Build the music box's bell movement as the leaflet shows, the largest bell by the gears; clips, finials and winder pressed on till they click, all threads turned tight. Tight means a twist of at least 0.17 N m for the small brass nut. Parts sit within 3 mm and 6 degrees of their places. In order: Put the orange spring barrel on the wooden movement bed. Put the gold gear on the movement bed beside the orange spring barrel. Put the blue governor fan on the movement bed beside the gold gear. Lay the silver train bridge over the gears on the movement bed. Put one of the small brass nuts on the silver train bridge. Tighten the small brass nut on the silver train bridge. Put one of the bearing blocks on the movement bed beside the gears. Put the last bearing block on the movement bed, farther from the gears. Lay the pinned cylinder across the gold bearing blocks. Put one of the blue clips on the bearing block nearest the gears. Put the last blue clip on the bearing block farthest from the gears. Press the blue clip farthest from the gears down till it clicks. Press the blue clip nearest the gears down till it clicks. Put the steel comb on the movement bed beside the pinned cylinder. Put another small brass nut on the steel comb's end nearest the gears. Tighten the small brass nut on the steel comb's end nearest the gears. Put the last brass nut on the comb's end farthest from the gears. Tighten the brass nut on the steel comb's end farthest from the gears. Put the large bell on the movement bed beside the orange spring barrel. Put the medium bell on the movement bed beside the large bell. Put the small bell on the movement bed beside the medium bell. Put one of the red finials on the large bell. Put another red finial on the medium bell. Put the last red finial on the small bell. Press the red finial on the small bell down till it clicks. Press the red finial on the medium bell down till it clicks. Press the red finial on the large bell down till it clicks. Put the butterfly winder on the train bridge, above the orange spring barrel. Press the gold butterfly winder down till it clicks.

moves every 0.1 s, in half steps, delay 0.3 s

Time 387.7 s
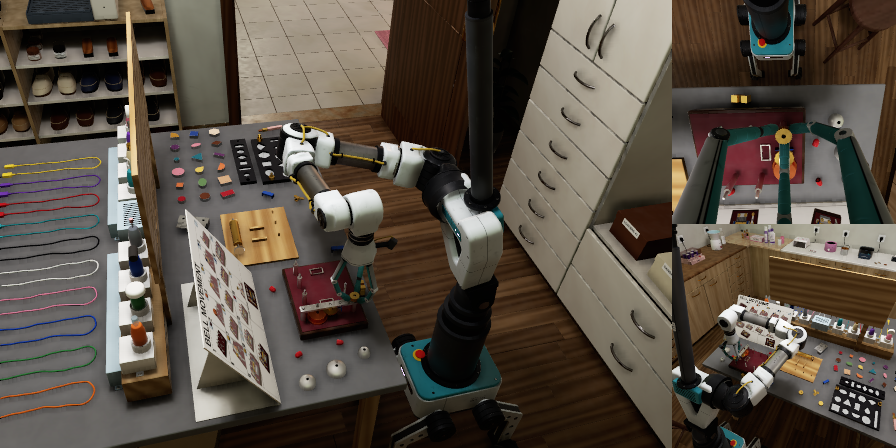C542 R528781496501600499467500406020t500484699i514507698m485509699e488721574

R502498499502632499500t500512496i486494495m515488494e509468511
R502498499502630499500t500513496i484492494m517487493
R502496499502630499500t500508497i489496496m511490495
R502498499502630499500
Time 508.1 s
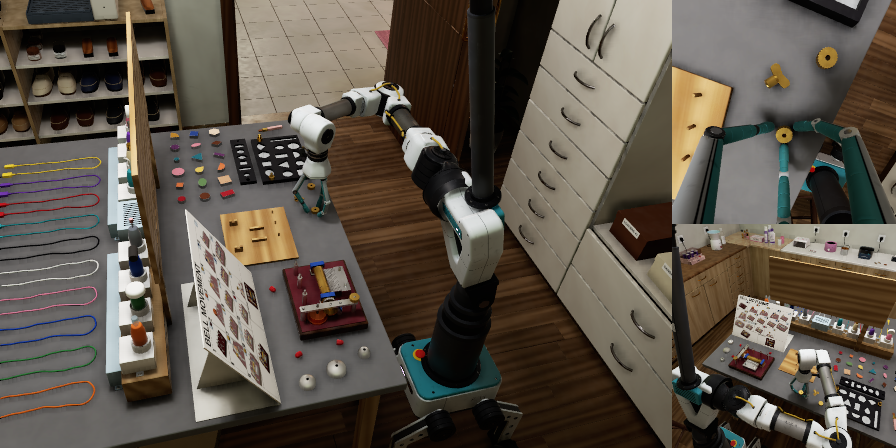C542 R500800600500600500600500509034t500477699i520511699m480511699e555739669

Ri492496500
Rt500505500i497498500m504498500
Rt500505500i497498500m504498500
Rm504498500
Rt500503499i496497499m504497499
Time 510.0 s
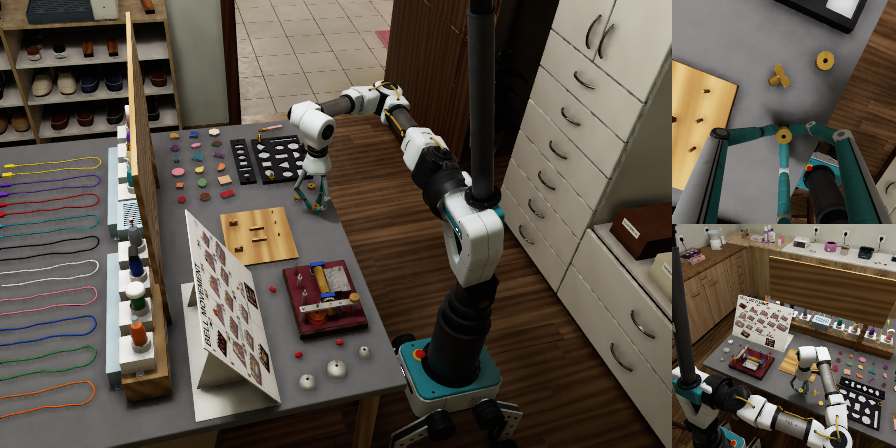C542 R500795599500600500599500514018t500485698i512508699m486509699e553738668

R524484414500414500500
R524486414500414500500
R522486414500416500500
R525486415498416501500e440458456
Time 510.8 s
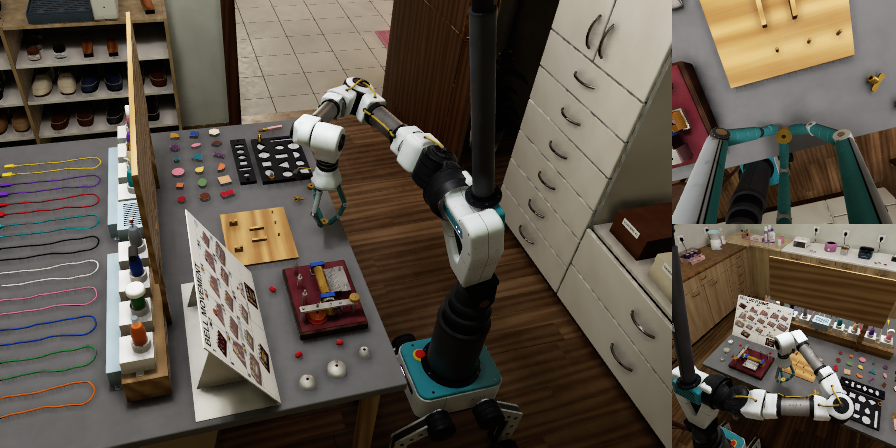C542 R507787571499600501543500590018t500485698i512508699m486509699e528729655

R524486414497416499500
R523486416499416498500e443476427
R522486414499414498500
R524486414500414500500
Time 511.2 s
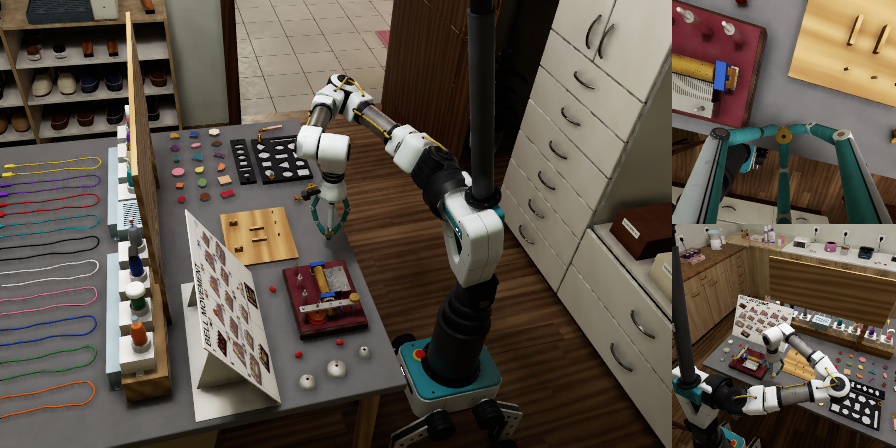C542 R511786558499600501499499600018t500485698i512508699m485508699e515722643

R524484414498414501500
R525486415498416501500
R525486415497416499500e460492417
R524486414499414498500
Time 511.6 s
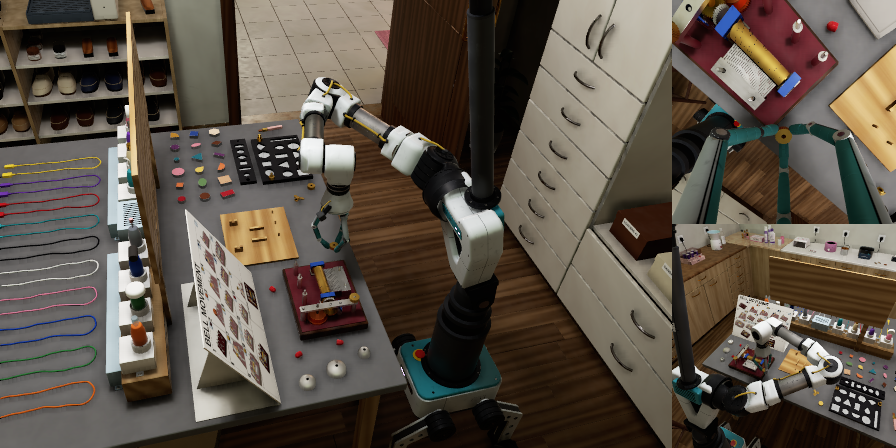C542 R515783541500600500444500583018t500485698i512508699m485508699e504717628

R525486415500414500500
R523486416500416500500
R521490422498422501500e477500421
R518502440498440501500e484506442
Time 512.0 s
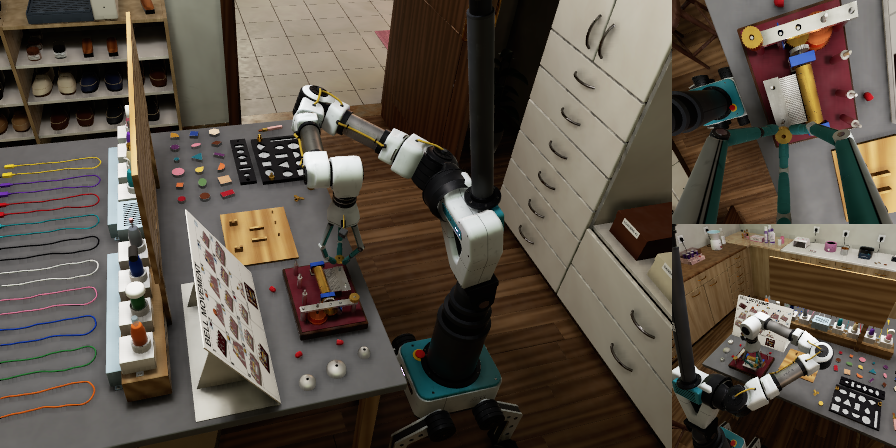C542 R519781527500600500411500545018t500485698i512508699m485508699e496715612

R513512460498460501500
R508514479500478500500
hold
hold
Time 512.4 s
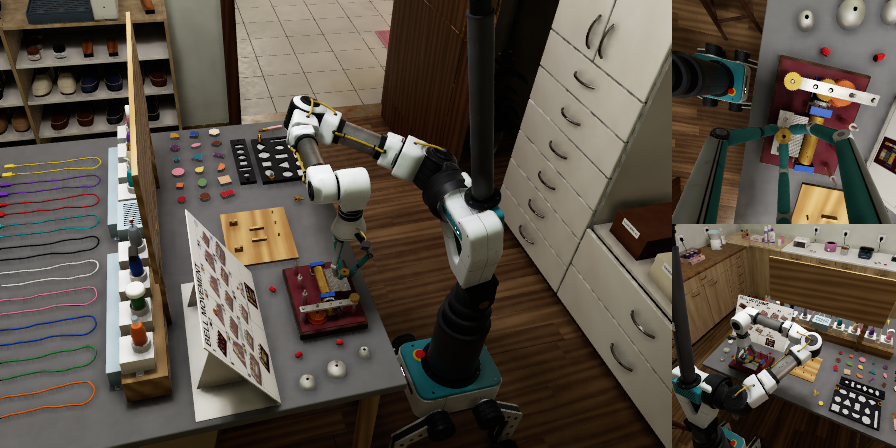C542 R522780513500600500400500500018t500485698i512508699m485508699e491714596

R503498501498500501500
hold
Rt500509498i486491494m516491494
hold
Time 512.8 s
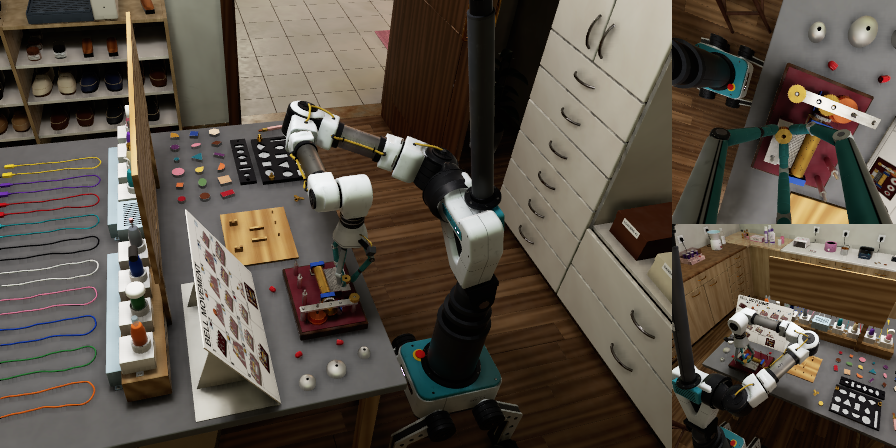C542 R523782511500600500400500490018t500485698i512508699m485508699e491716593

R503500497
R505502496501500502500
R505506496t500511497m515492494
R505508496
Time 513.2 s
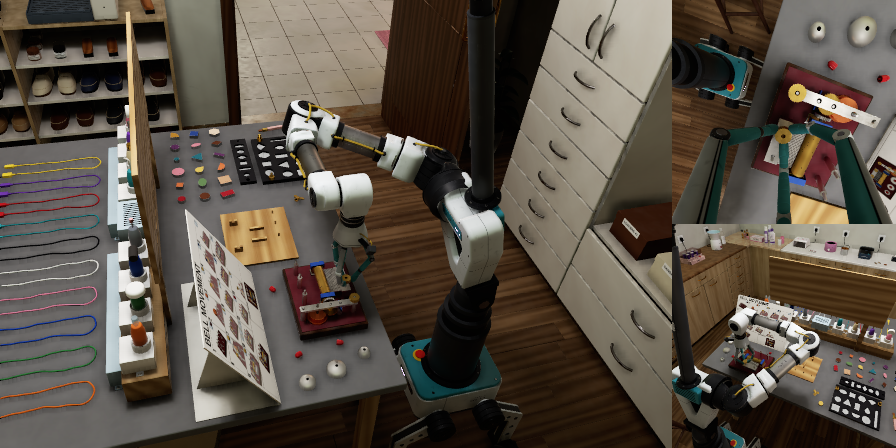C542 R523782511500600499400500490018t500484699i513507699m486508699e491716594

R503510497
R502510499
R502510499
R502510499i485493494m514491494
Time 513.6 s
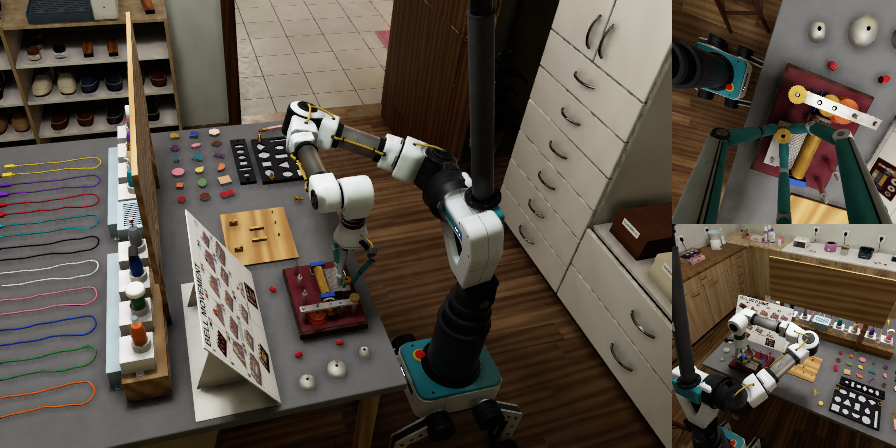C542 R523783511499600499400499490018t500484699i513506699m486508699e490716593

R504508498
Rm514490494
Rt500511496i485491493m516490493
hold
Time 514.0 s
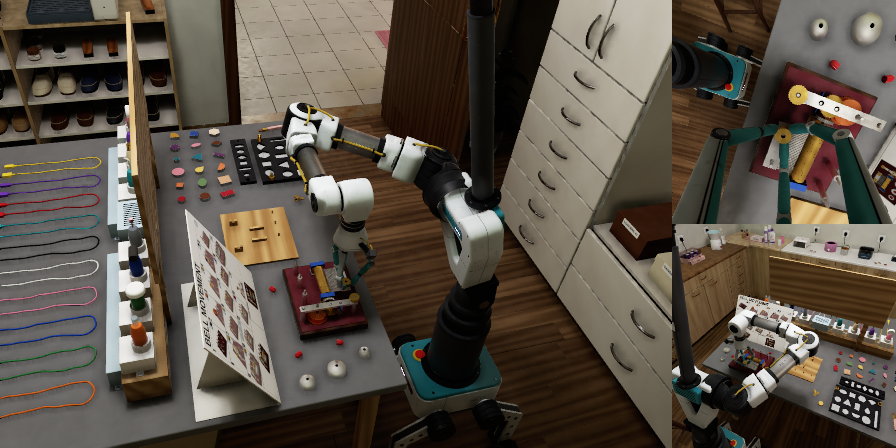C542 R523785511499600499400499490018t500484699i513507699m486508699e490717593

Rt500512496i482490493m519488492
Rt500510497i485491494m517489493
R504498498500506500500t500513496i482489492m519488492
R503498497500542500500i480488491m521487491
R501500497500584500500i481489492m520487492e506482508
R501500497498616501500m519487492
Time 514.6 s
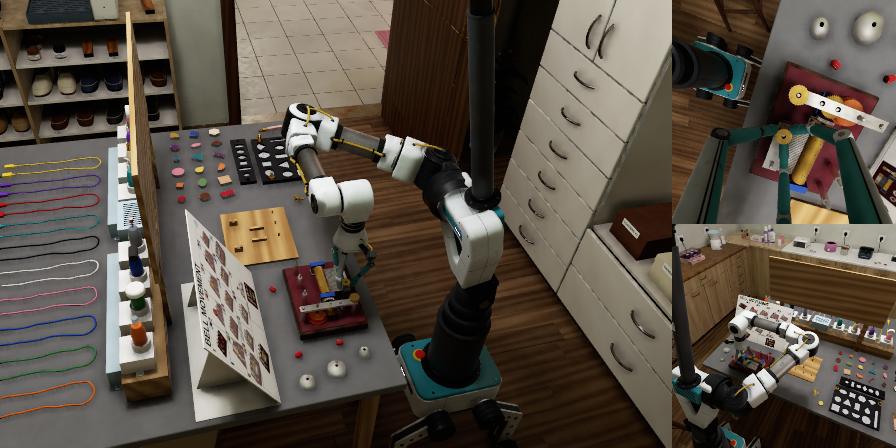C542 R523786511499600499400499490018t500485699i512507699m485508699e490718593

R502498499498628501500
R504498498498630501500t500510497i485492494m516489494
R503498497499632498500t500511497i483490493m517488493e508476509
R503498497499632498500t500510497i484492494m515489494
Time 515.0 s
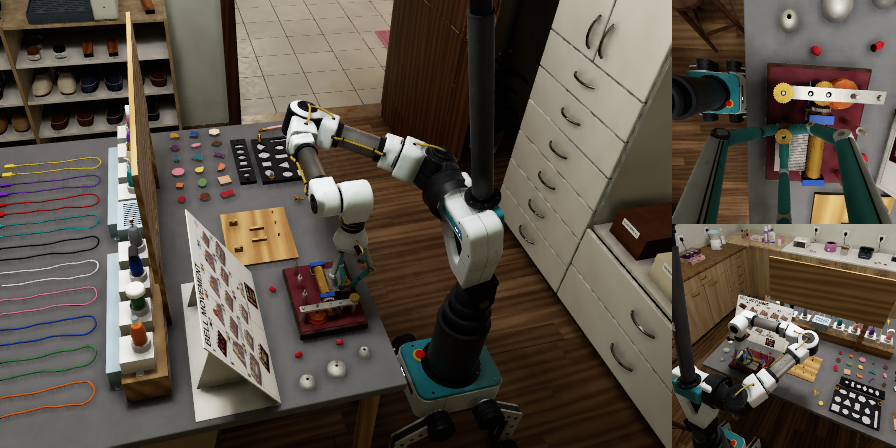C542 R523786511499600500402499520018t500485699i512507698m486509699e491715593

R504498498497632499500t500511497i482490493m517488493
R504498498498630501500t500511496i481490492m518487492e511472511
R504498498498630501500
R503498497500630500500e512468508
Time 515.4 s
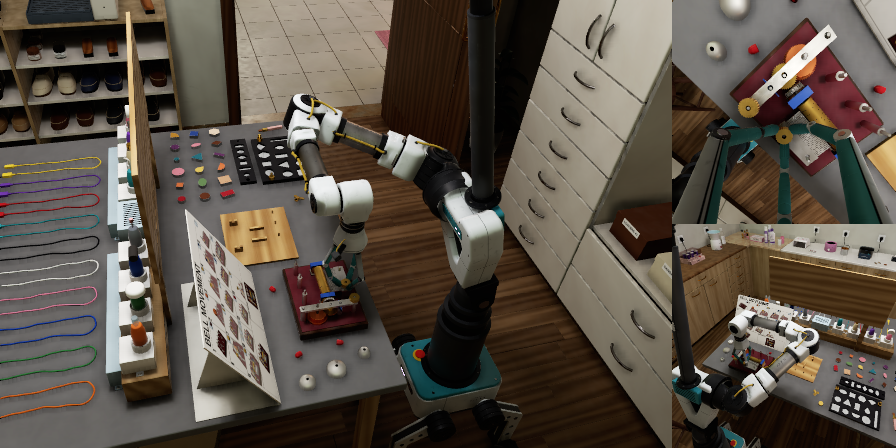C542 R523786511499600500453500588018t500485699i513508699m486509699e492710594

R503498497499632498500
R503498497499632498500
R503498497498632501500i480491492m516487493e515466509
R503498497498630501500
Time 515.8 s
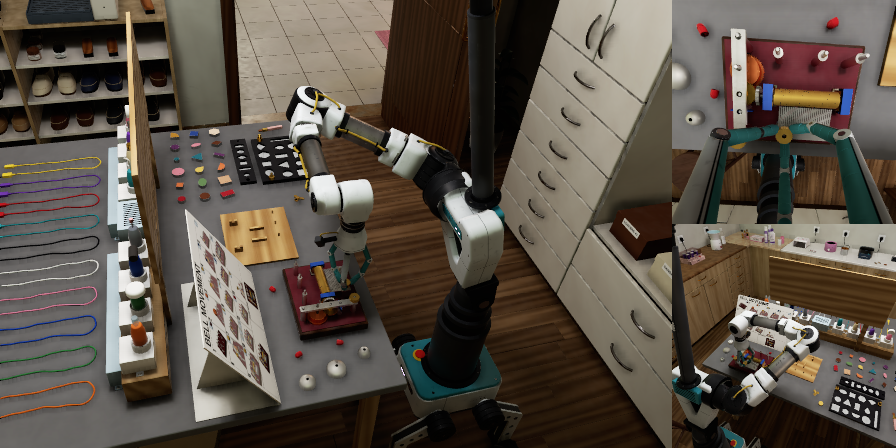C542 R523786511499600500529501596018t500485699i513507699m487509698e494705594

R503498497498630501500
R503498497497632499500e518466507
R503498497497632499500
R503498497497632499500
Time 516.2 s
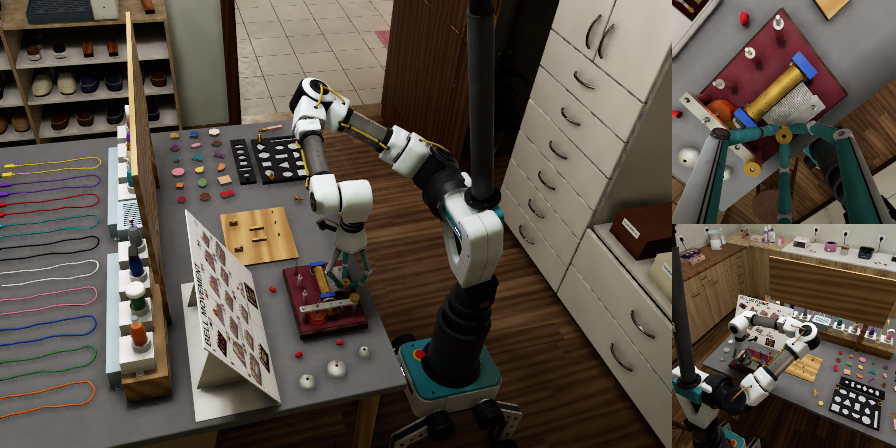C542 R523786511499600500588501547018t500485699i513507699m487509698e497699594

R503498497499630498500e522462501
R502498495499630498500
R500498496500624500500
R501498497498588501500
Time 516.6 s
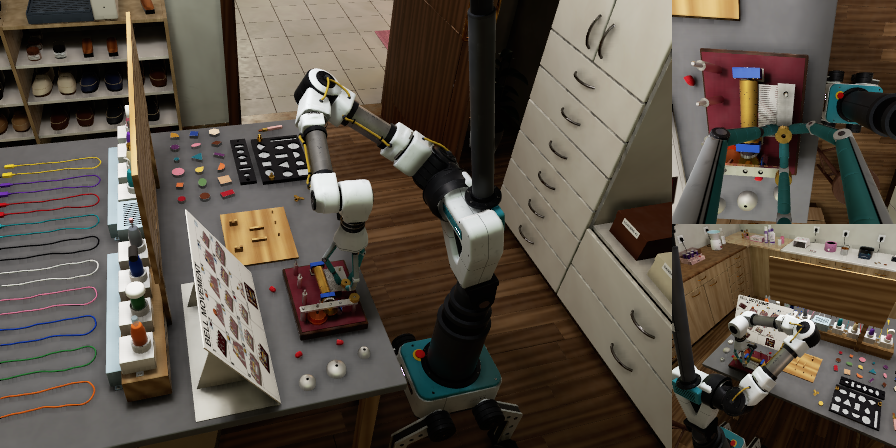C542 R523786511499600499596501471018t500484699i513507698m486508698e500692594

R501498497498546501500
hold
R501498497500504500500
hold
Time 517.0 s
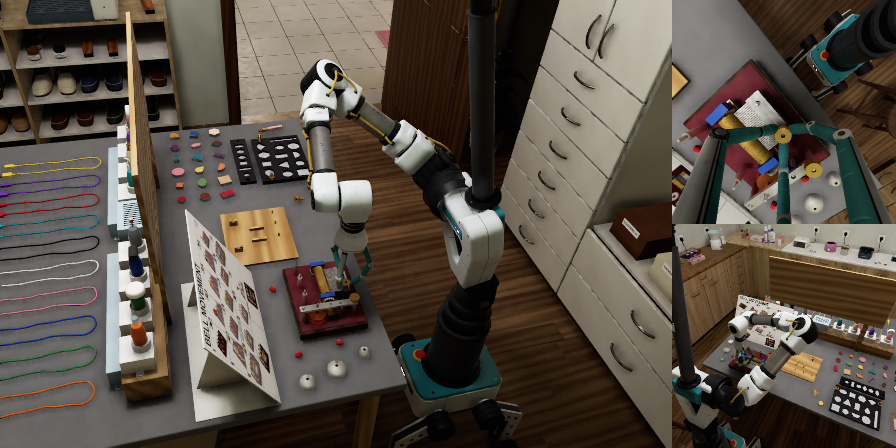C542 R523786511499600500558500419018t500484699i513507698m486507698e504685593

hold
R501498497500498500500t500507498i490496497m508494497
R501498497500496500500t500500499i499500500m500500501
R501498497500494500500t500499500i501500500m499500500
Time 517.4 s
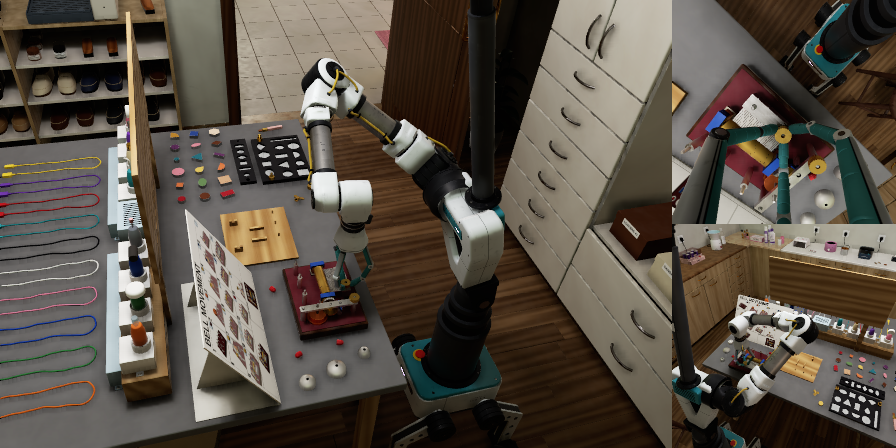C542 R523786511499600499547500412018t500484699i513507698m486507698e504685593

R501498497500492500500t500499500i501501500m499501500
Rt500498500i501501499m498501499
R502498499502488499500i501501500
R502498499502454499500
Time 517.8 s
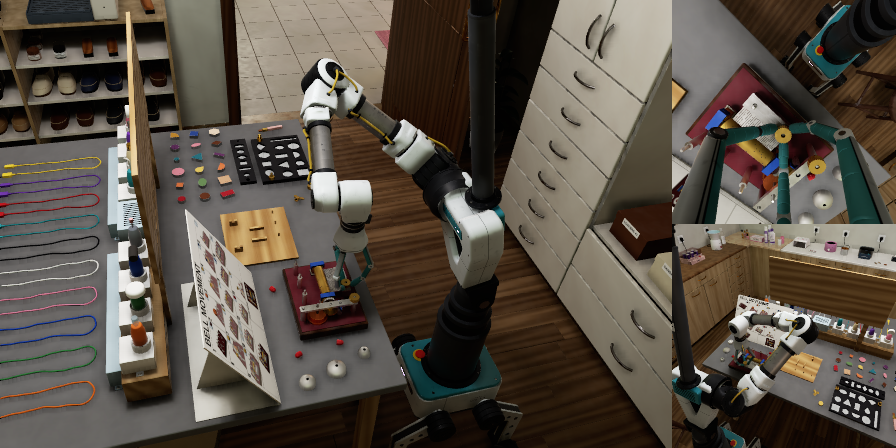C542 R523786511499600499549500413021t500482699i514507699m485508699e504685593

R502498499503412501500
R502500499503380501500i502501500e476540506
R502500499503368501500t500499501i502502500m499501501
R502498499501366502500
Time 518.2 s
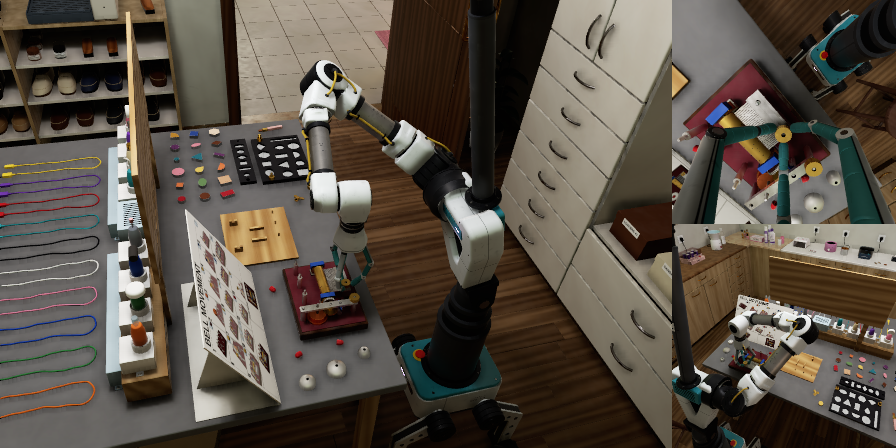C542 R523786511500600500558500418025t500480699i516508699m483509698e503686593

R502498499501366502500m499501501e479544507
R502498499501364502500t500499500m499501500
R504498498503364501500m499501500e482538503
R504498498503364501500
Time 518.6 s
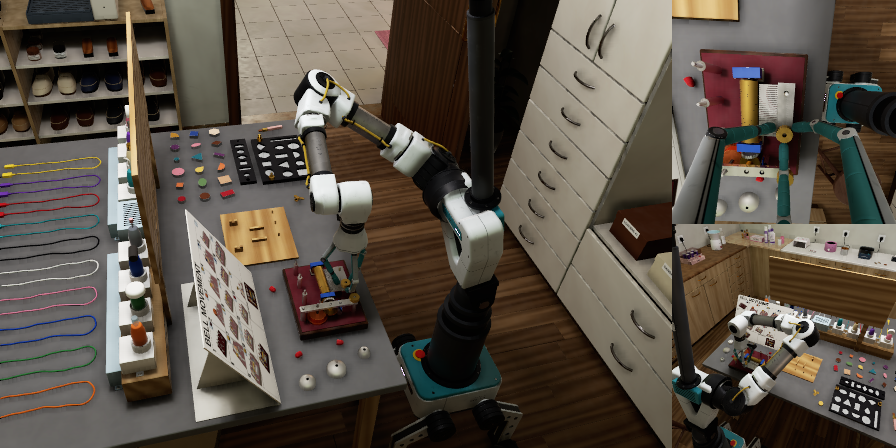C542 R523786511499600500598501479028t500479699i518510699m482510699e499693594

R504498498501364502500
R504498498501364502500e485540506
R504498498501366502500
R501498497501366502500e490532507
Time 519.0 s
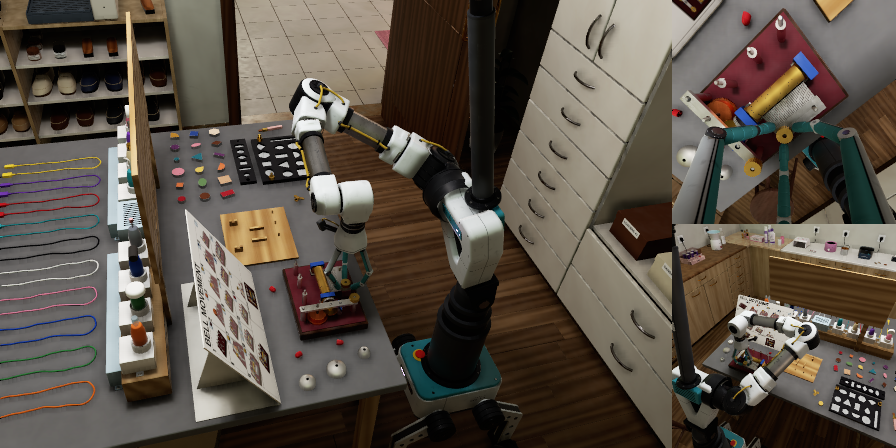C542 R522786511499600500582501557030t500478699i518510699m481511699e496700594

R501500497501366502500
R502500499503364501500
R502498499503364501500e490534507
R504498498503364501500
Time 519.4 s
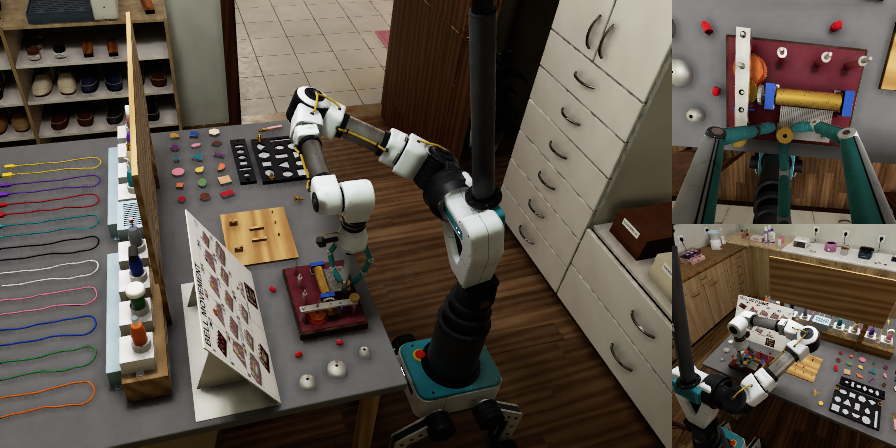C542 R523786511498600499506501600030t500478699i518510699m481511699e494706594

R504498498500364500500
R504500498500364500500e492538506
R502498499501364502500
R502498499501364502500
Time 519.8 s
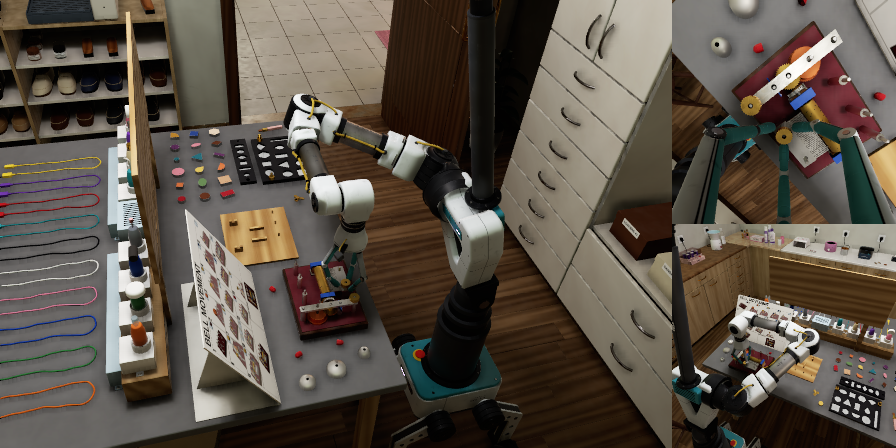C542 R523786511498600499431500573030t500478699i518510699m481511699e492711594

R504498498503366501500e493530499
R504498498503366501500
R504498498501364502500
R504498498501364502500e494528502
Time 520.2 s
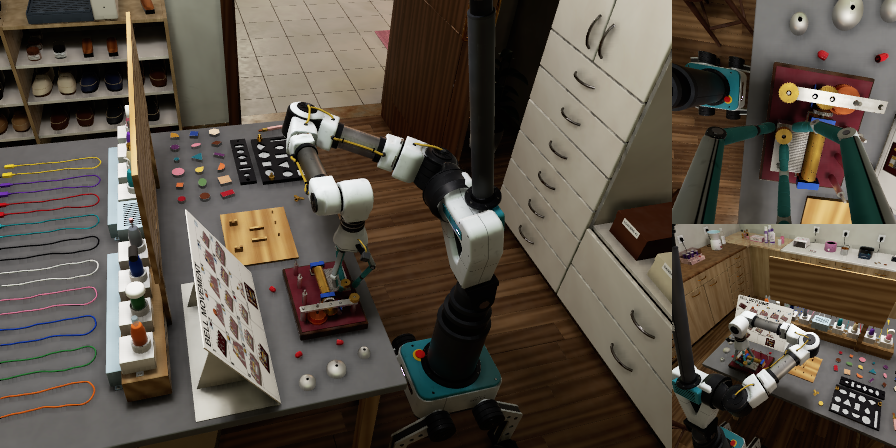C542 R523786511499600498400499500030t500478699i518510699m481511699e490717594

R502498499501364502500
R502498499503364501500
R502498499503372501500e497524497
R502498499503410501500
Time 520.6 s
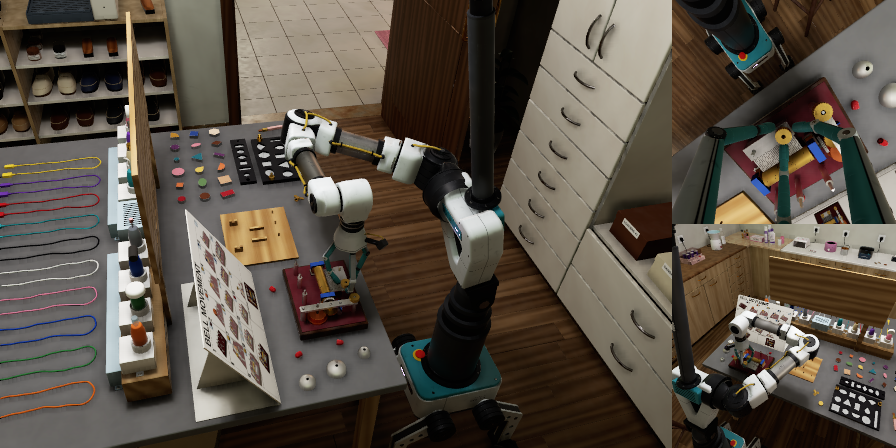C542 R523786511500600498431499428030t500478699i518510699m481511699e489722593

hold
R504498498500484500500
hold
hold
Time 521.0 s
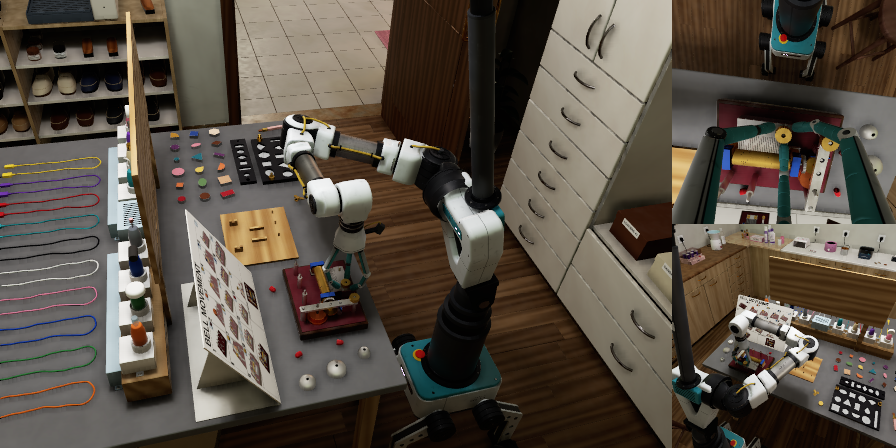C542 R523786511500600500491500400030t500478699i518510699m481511699e488726592

hold
R502498499500502500500t500505500i497498500m504498500
R502498499500504500500
R502498499500506500500t500505500
R501498497501510502500t500503500i497498500m503498500
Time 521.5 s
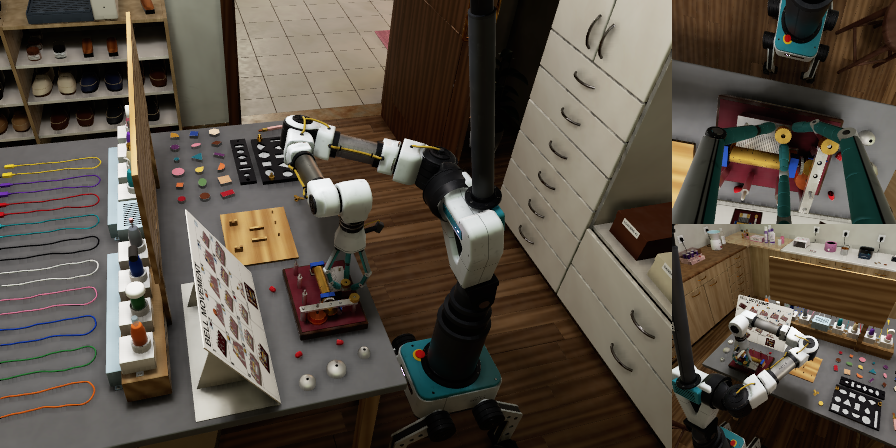C542 R523786511501600499495499400030t500478699i518510699m481511699e488726592

R503498497501514502500t500505498i495497498m506497498
R503498497500522500500t500508497i491495497m510494497
R504500498500556500500t500510496i490495496m511493496
R504498498500594500500t500511497i489495497m511493496e503486512
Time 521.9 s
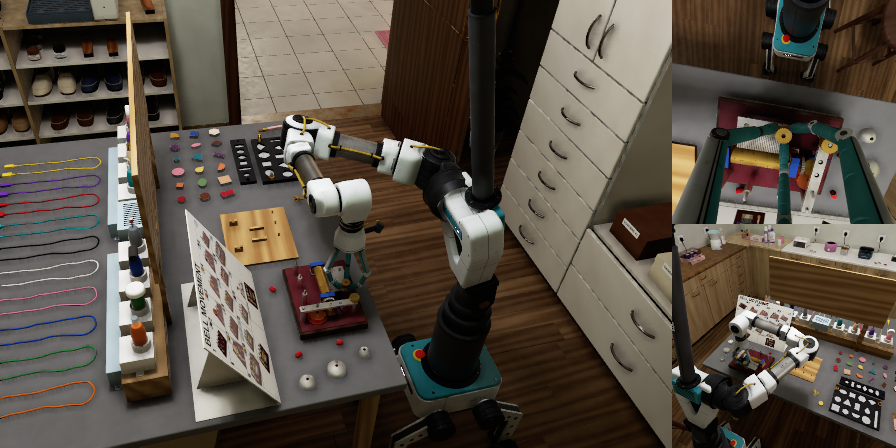C542 R523786511501600499491499400022t500483700i515508699m485509699e488726592

R504498498500620500500t500511496i488494496m512492495
R503498497500630500500m512491495e505476513
R503498497499632498500t500511496i487493495m513490494
R503498497501634497500t500513496i485492494m515489493
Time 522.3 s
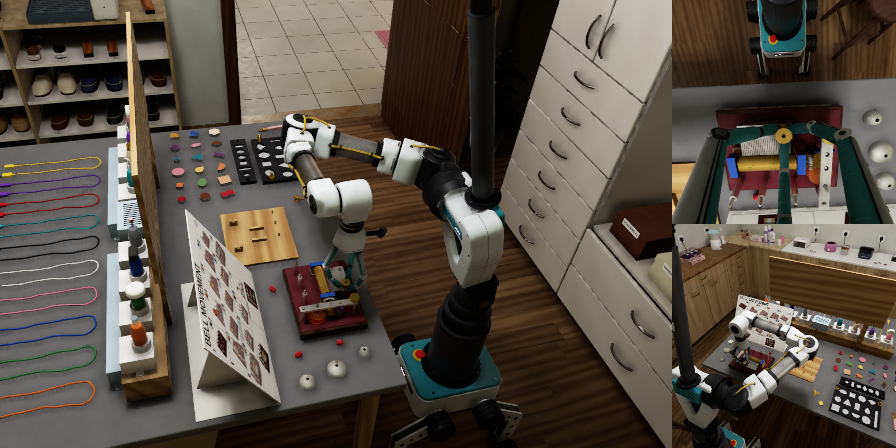C542 R523786511500600499463500407019t500484699i514507698m486509699e489724592

R501498497499634498500m516489493e507478512
R501498497500634500500i485491494m517489493
R503496497500634500500t500513496e508472509
R503496497500634500500
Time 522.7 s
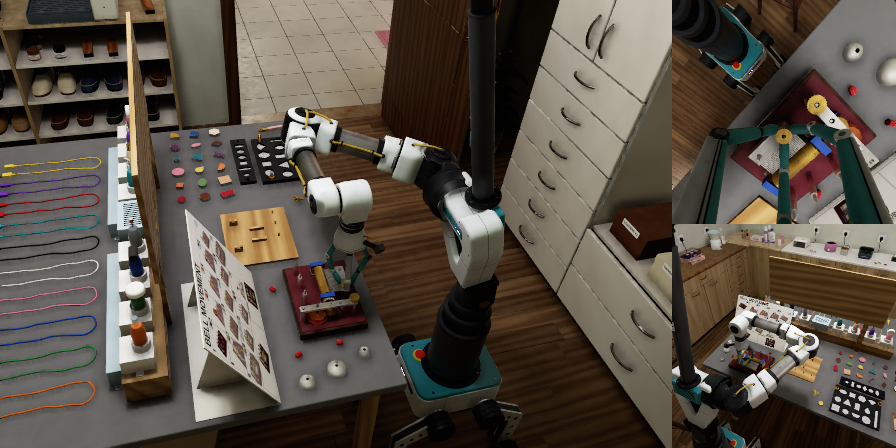C542 R523786511500600499413500451018t500484698i513507698m486509699e490720593

R501496497499634498500e510474513
R502498499499634498500
R502498499500634500500e511470515
R504498498502634499500
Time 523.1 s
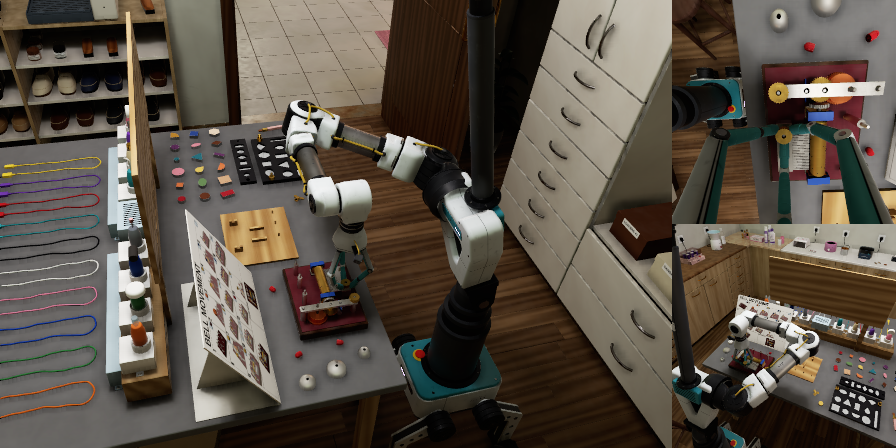C542 R523786511500600500408500539018t500485698i513508698m486509699e491715593

R503496497502634499500
R501496497500634500500e512470508
R502496499500634500500t500512496i484490493m516487493
R504496498500634500500e515464511
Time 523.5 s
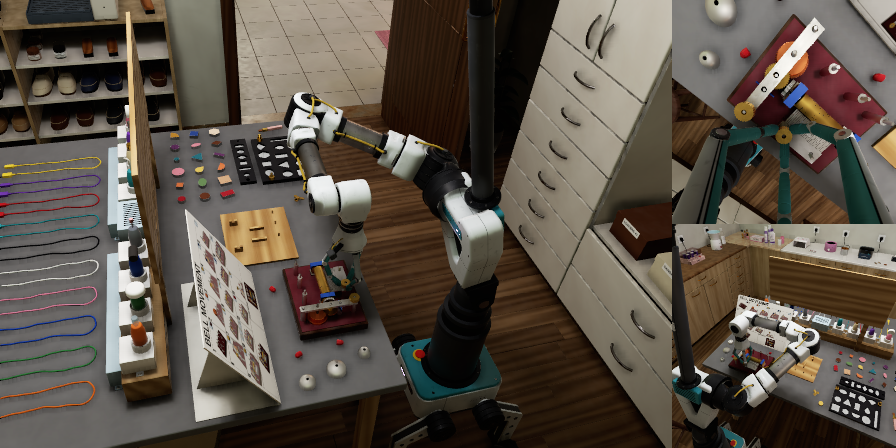C542 R523786511500600499464501593018t500485698i513508698m486509699e492710594

R504498498500634500500
R504496498500634500500t500507498i489494496m510490496
R504496498500634500500e515468509
R502498499499634498500t500509497i486493495m511489495
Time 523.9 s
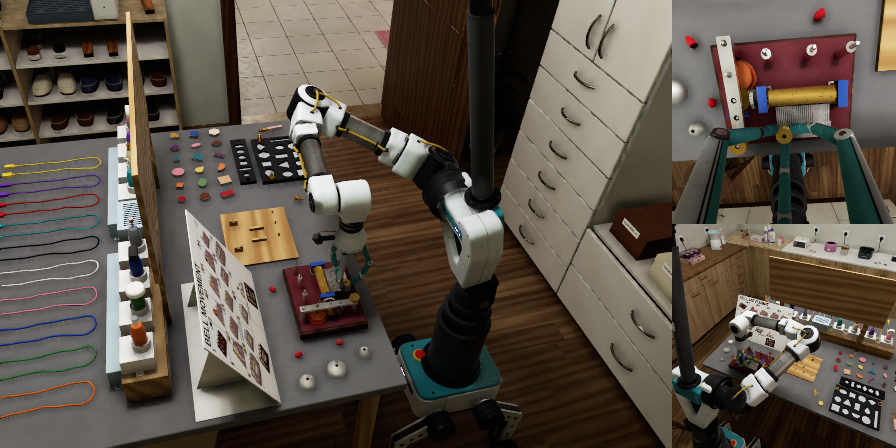C542 R523786511500600499542500591018t500485698i514507698m487509699e495704595

R501496497499634498500t500508498i488495496m509491496e521462504
R501496497500634500500t500510497i487494495m511490495
R503496497502634499500t500511497i486493495m512490495
R503498497502634499500t500511496i485492494m513489494
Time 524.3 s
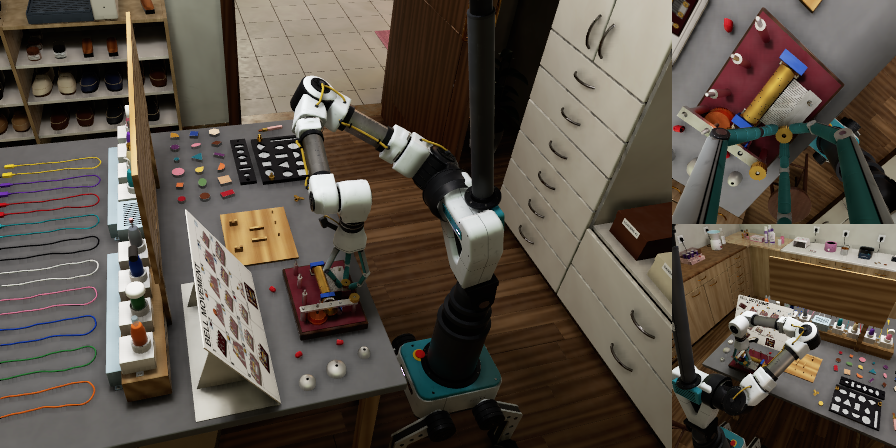C542 R523786511500600499594500533019t500484699i514507698m487508699e497698595

R501498497499634498500t500513495i483491493m515488493e525460502
R504496498500628500500
R504496498500590500500t500513496
R502496499500548500500
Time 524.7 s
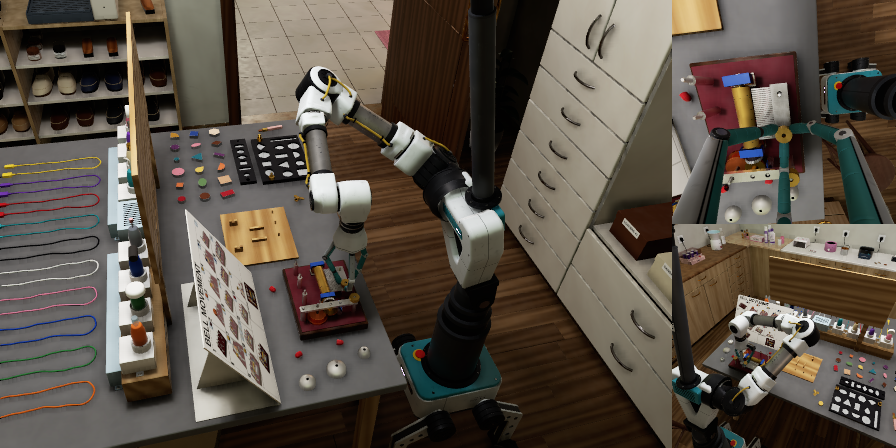C542 R523786511500600500589500455018t500484699i514507698m487508699e501691594

hold
R502496499
hold
hold
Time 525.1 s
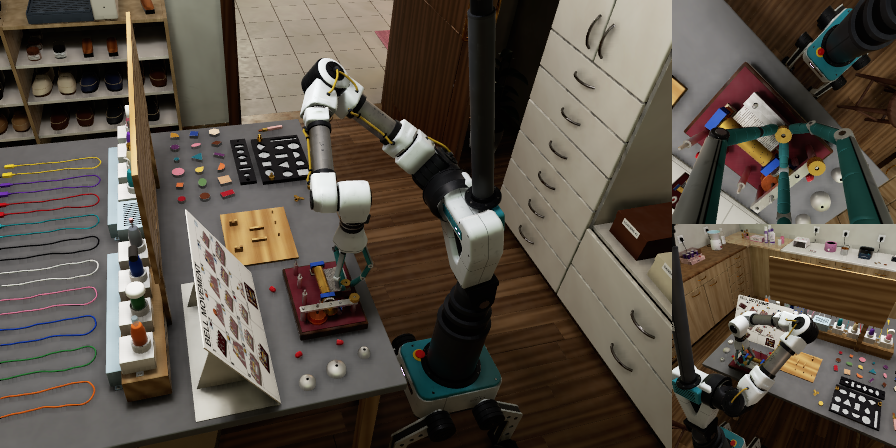C542 R523786511500600500551500414018t500484699i513507698m487507698e505685593

R502496499500498500500t500507498i492496497m508494497
R502496499500496500500t500499500i500500501m500500501
R502496499500494500500i501500500m499500500
R501498497500492500500t500498500i501501500m499501500
Rt500498500i501501499m498501499
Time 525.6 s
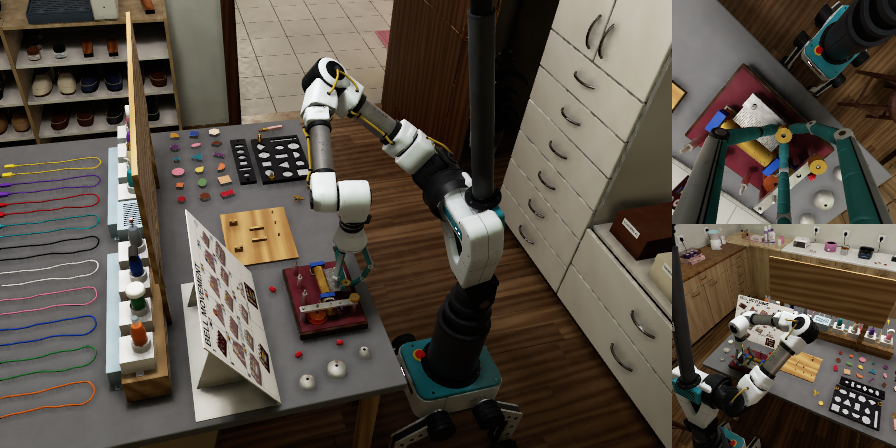C542 R523786511500600499548499413018t500484699i514507698m487508699e505685594

R504498498503488501500i501501500
R504498498503454501500i501500500
R504498498501412502500i501500500
R502500499501382502500t500499500i502501500m498501500
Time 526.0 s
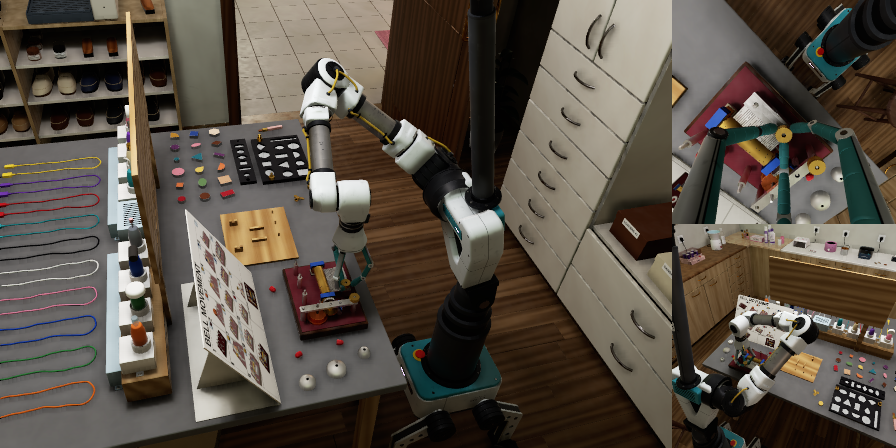C542 R523786511500600499551499414023t500482699i516508699m485509699e504685594

R502498499501370502500t500498501i502502501m498501501e476542510
R502498499501366502500
R502498499500366500500
R502500499500364500500e478546514
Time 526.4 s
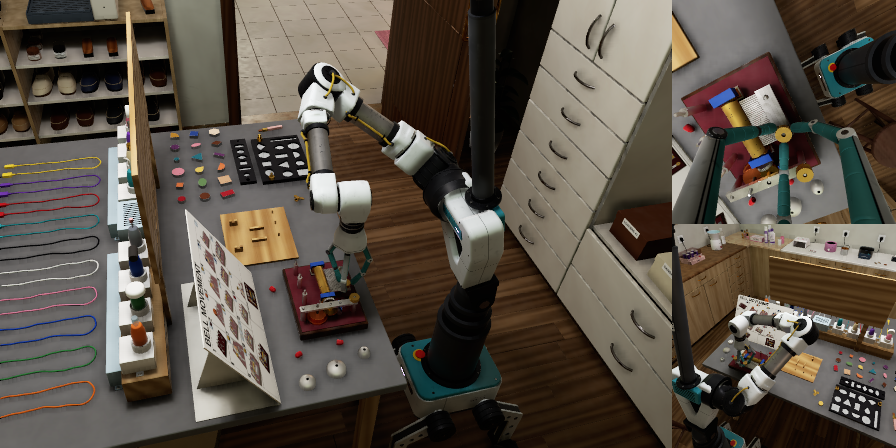C542 R523786511500600500582500443026t500480699i517509699m483510699e502689594

R502498499498364501500
R502498499499364503500
R504498498499366503500e485538506
R501498497501366502500
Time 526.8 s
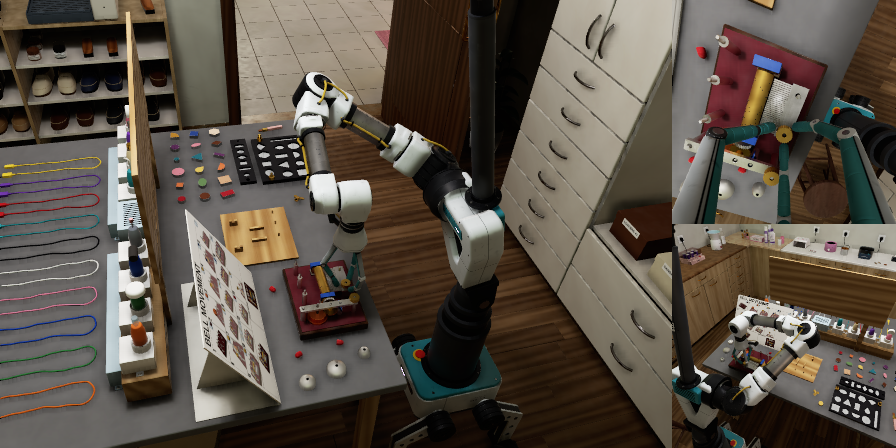C542 R523786511500600500600500509030t500478700i519510700m481511699e498697595

R503498497501366502500
R503498497500366500500e485540506
R502500499500364500500
R502498499498364501500
